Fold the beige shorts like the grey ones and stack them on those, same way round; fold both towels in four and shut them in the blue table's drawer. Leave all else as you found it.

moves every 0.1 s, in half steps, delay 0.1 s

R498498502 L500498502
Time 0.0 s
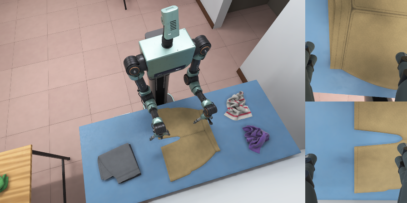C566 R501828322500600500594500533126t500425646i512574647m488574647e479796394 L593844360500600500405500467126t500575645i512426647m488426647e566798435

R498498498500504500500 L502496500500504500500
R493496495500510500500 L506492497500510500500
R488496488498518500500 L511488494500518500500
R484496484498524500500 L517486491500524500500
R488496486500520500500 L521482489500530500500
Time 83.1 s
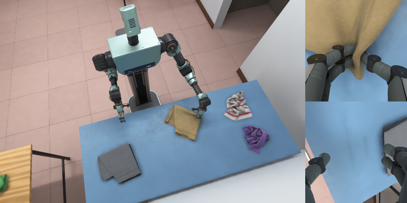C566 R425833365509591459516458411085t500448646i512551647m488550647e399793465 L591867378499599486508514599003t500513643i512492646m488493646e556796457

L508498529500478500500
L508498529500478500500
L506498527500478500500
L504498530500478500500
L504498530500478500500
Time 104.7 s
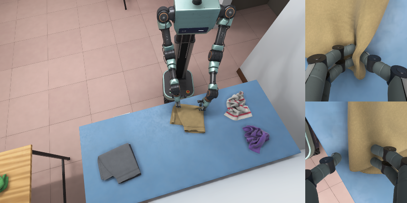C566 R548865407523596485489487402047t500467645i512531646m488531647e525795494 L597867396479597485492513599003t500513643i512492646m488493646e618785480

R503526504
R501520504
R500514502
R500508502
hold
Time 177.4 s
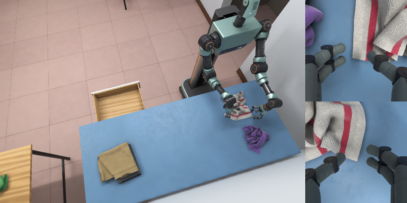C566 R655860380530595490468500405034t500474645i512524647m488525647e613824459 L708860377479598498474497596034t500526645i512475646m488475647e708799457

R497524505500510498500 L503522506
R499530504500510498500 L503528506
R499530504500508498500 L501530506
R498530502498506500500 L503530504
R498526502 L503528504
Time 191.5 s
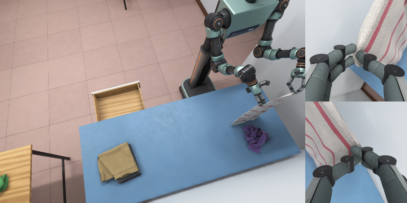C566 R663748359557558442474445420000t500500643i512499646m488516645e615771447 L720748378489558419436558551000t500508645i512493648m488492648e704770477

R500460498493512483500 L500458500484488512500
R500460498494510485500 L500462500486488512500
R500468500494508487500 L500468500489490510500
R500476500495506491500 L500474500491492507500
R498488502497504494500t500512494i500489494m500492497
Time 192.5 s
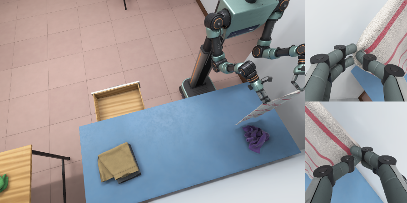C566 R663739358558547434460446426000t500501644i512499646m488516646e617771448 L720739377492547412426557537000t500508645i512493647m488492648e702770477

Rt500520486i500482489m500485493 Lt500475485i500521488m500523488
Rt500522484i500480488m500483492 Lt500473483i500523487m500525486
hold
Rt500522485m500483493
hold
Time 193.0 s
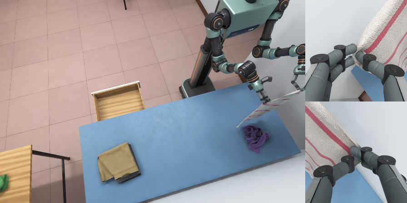C566 R663739358558547434460446426000t500501643i512498645m488515645e617771448 L720739377492547412426557537000t500507645i512493647m488492647e702770477

hold
hold
hold
hold
hold
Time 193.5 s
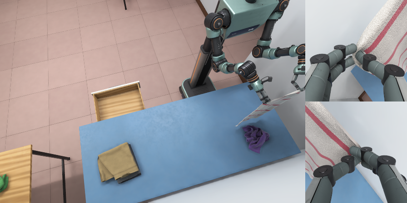C566 R663739358558547434460446426000t500501643i512498645m488515645e617771448 L720739377492547412426557537000t500507645i512493647m488492647e702770477

hold
hold
hold
hold
hold
hold
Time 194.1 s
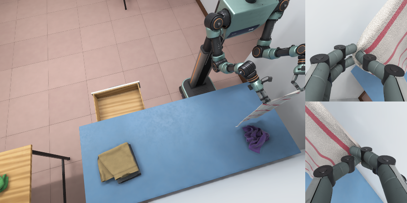C566 R663739358558547434460446426000t500501643i512498645m488515645e617771448 L720739377492547412426557537000t500507645i512493647m488492647e702770477

hold
hold
hold
hold
hold
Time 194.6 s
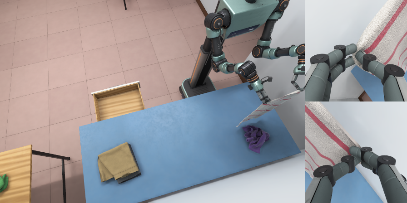C566 R663739358558547434460446426000t500501643i512498645m488515645e617771448 L720739377492547412426557537000t500507645i512493647m488492647e702770477

hold
B500499500
B499494501
B497487503
L496496503 B495478506
B493470507
B491461509
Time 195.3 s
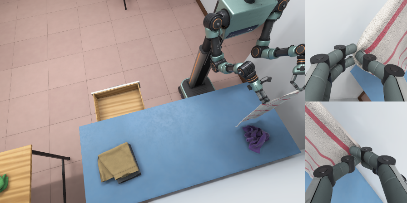C566 R661739358559548434461446426000t500501643i512498645m488515645e613771447 L718739377493547412426556536000t500507645i512493647m488492647e698770477

B490455510
B489448513
B488444514
B487438515
B486435515
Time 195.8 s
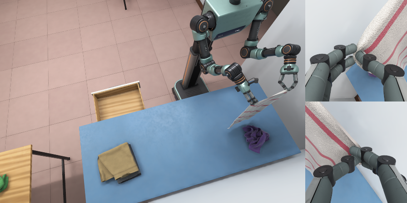C566 R640739355562547437464446424000t500501643i512498645m488515645e586771442 L696739377497547412424557533000t500507645i512493647m488492647e669770476

B485431516
B485429517
B485426518
B485427518
B484427517
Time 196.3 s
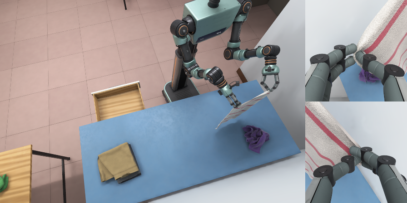C566 R616739351565547441468446422000t500501643i512498645m488515645e560771436 L670739376502547412423557529000t500507645i512493647m488492647e641770473

B484429517
B485431517
B486434516
Lm500524487 B487439514
B488444513
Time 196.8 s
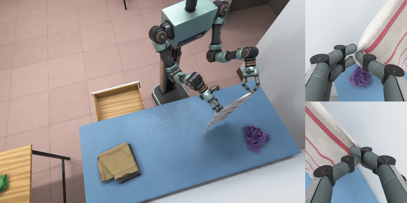C566 R586739345569547445474446420000t500501643i512497645m488515645e523771424 L639739373508547412421557524000t500507645i512493647m488493647e601770468

B489448513
B490454511
Lt500474484 B492462509
B493470507
B495478505
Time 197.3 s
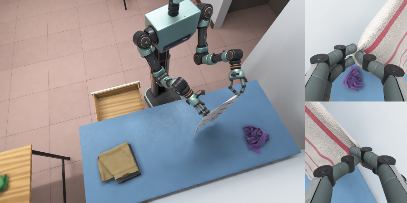C566 R570739339571547448476446419000t500501643i512497645m488515645e506771418 L621739370511547413420557521000t500507645i512493647m488492647e583770464

B497485504
hold
hold
hold
hold
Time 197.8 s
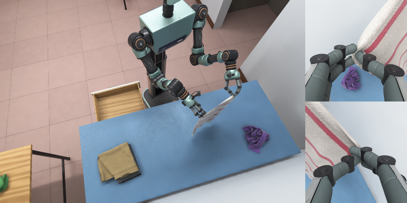C566 R566739338572547449478446419000t500501643i512497645m488515645e501771416 L617739369512547413420557520000t500507645i512493647m488492647e577770463

hold
hold
hold
hold
hold
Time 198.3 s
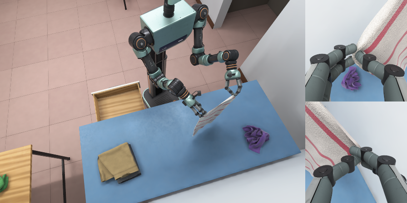C566 R565739338572547449477446419000t500501643i512497645m488515645e501771416 L617739369512547413420557520000t500507645i512493647m488492647e577770463

hold
hold
hold
hold
hold
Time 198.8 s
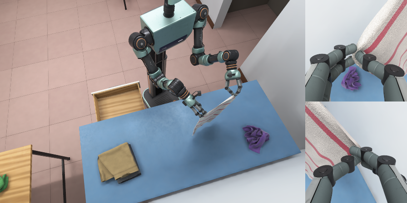C566 R566739338571547449478446419000t500501643i512497645m488515645e501771416 L617739369512547413420557520000t500507645i512493647m488492647e577770463

L498498502
hold
hold
hold
hold
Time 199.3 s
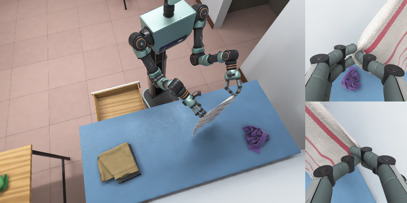C566 R566739338572547449478446419000t500501643i512497645m488515645e501771416 L617739369512547413420557520000t500507645i512493647m488492647e577770463

hold
hold
hold
hold
hold
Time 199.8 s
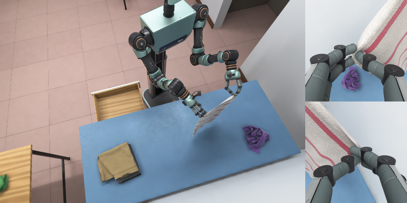C566 R566739338571547449478446419000t500501643i512497645m488515645e501771416 L617739369512547413420557520000t500507645i512493647m488492647e577770463

hold
hold
hold
hold
hold
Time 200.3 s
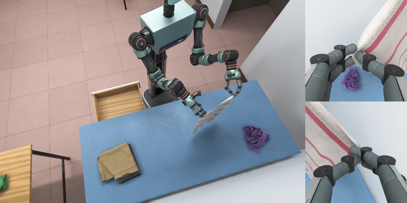C566 R566739338571547449478446419000t500501643i512497645m488515645e501771416 L617739369512547413420557520000t500507645i512493647m488492647e577770463

hold
hold
hold
hold
hold
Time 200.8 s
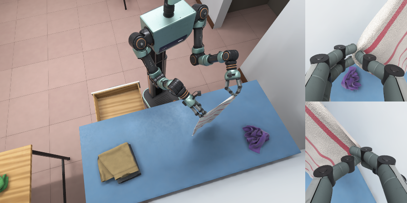C566 R566739338571547449478446419000t500501643i512497645m488515645e501771416 L617739369512547413420557520000t500507645i512493647m488492647e577770463

hold
hold
B497499501
B487495506
B473490512
B459484518
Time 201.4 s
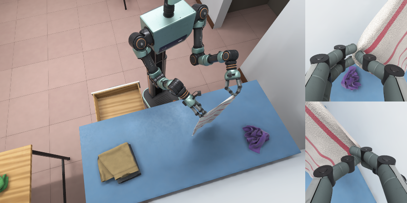C566 R566740340572548450479446419000t500501643i512497645m488515645e498771419 L617740371513548413420556519000t500507645i512493647m488493647e573770467

B450481522
B444478525
B442477526
B445478524
B451481521
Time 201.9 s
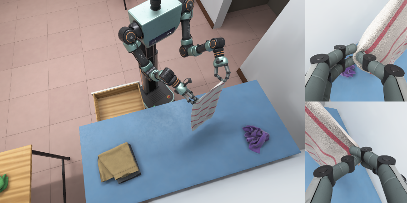C566 R554738362576547455484446418000t500501643i512497645m488515645e484771433 L603738397519547414419557513000t500507645i512493647m488493647e556770486

B462486517
B476491512
hold
hold
hold
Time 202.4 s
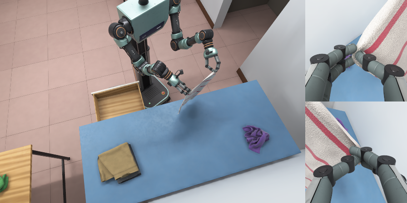C566 R546738375578547459489446417000t500501643i512497645m488515645e472770442 L593738413524547415418557508000t500507645i512493647m488493647e542770499

hold
hold
hold
hold
hold
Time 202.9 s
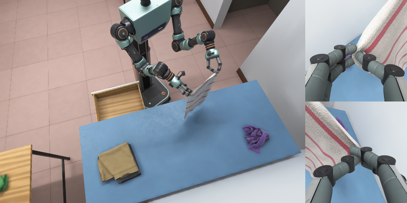C566 R548739374578547459489446417000t500501643i512497645m488515645e473771442 L594739412524547415418557509000t500507645i512493647m488493647e542770499

R502500500
hold
hold
hold
hold
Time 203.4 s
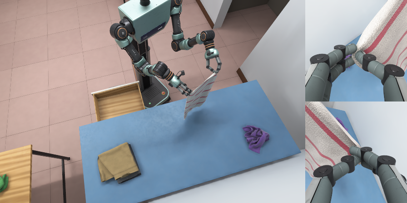C566 R548739374578547459489446417000t500501643i512497645m488515645e473771442 L594739411524547415418557509000t500507645i512493647m488493647e542770499

L495496505
hold
R498504502500500502500 L499502504
R499510506499498504500 L501510506504502499500
R499518510499496506500t500520487i500484490m500486494 L499518510508504497500
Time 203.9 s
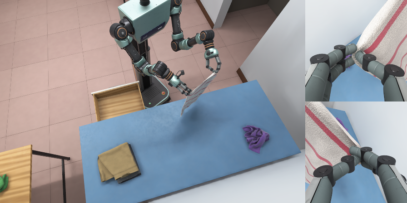C566 R547739374578548459489446417000t500501643i512497645m488515645e473771442 L594739412524547415418557509000t500507645i512493647m488493647e541770499

R498522512499494508500t500521486i500482489m500485494 L500522514510506497500
R497528510500492512500t500516490i500487492m500489496 L500528514510506497500t500477487i500521489m500522489
R499530508498490514500t500510494i500491495m500494498 L500530512512508496500t500480489i500518491m500519490
R503532506498492514500t500511494i500490495m500493498 L501532508514508496500t500481490i500517491m500518491
R505530503498492512500t500514492i500487493m500491497 L503530504514508496500t500480489i500518491m500519490
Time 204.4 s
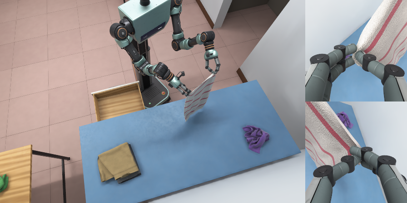C566 R548746377576554463499444417000t500501643i512498646m488515645e473771444 L594746414521554418420558518000t500507645i512493647m488493647e543772502

R506528499498492512500t500509495i500491495m500495498 L504530501512506496500t500485493i500513493m500515493
R507526495498492512500 L506526497509506495500t500488494i500512494m500513494
R510526488495494511500 L507526493509506495500
R514526482495494511500 L506524489509504495500
R513524480495494509500 L508524489507504495500
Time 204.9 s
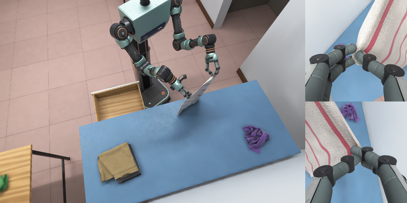C566 R550754375572561466511443419000t500501643i512499646m488516645e473771444 L596754414518561423424559528000t500507645i512493647m488493648e545771503

R513524480495496509500 L508524487507504495500
R514524482495496507500 L508524487507504495500
R514524484495496507500 L508522489505502495500
R512524484495498505500 L510524488503502495500
R512524486497498505500 L510524488503502495500
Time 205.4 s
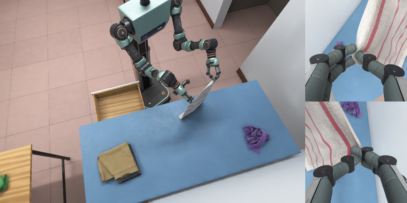C566 R554761370568565467519441422000t500501643i512499646m488516645e474769441 L599761410519565427428560535000t500507645i512493647m488493647e546770501

R514524486497498505500 L510524486503502495500
R514524484497496507500 L510524486503502495500
R514522484497496505500 L510524484503502495500
R514522482497498505500 L512524484503502495500
R512524484497498505500 L512522486503502495500
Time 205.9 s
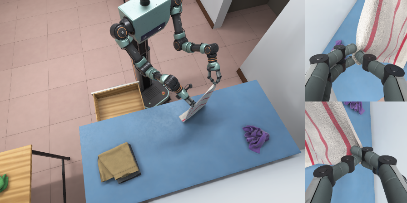C566 R558768365566567467523439424000t500501643i512499646m488516645e475768439 L602768406520567429430561538000t500507645i512493647m488493647e546770500

R512520486495498505500 L512520488503502495500
R510516488497498505500 L508516489503502495500
R509512491496498503500 L507512491
R503508495 L503506495502502498500
hold
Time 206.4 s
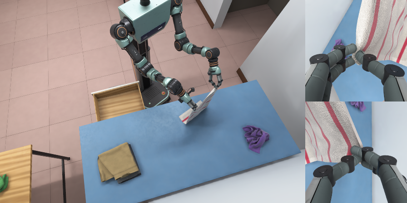C566 R562774361564569466527438426000t500501643i512499646m488516645e477766437 L605774402521569430433562541000t500507645i512493647m488493647e548768499

L498498502500500500500
hold
hold
hold
hold
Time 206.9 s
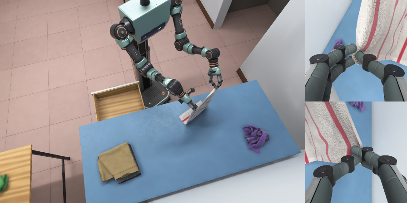C566 R562774361564569466527438427000t500501643i512499646m488516645e477766437 L605774402521569430433562542000t500507645i512493647m488493647e548768499

hold
hold
hold
hold
hold
